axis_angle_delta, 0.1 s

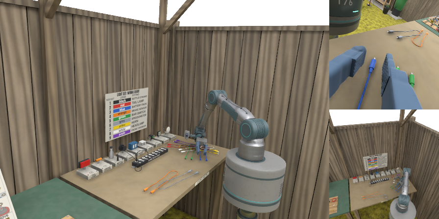R 415 -139 891, -37 86 -36, 89 43 12, 34. Base. Camera -196 1503 1619, 48 -85 -23, -87 -50 5

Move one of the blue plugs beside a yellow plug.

position: -0.1 0.1 -0.1; rotation: -0.75 -0.25 0.61 0.1; gripper: 1.5
base: 0.0 0.0 0.0
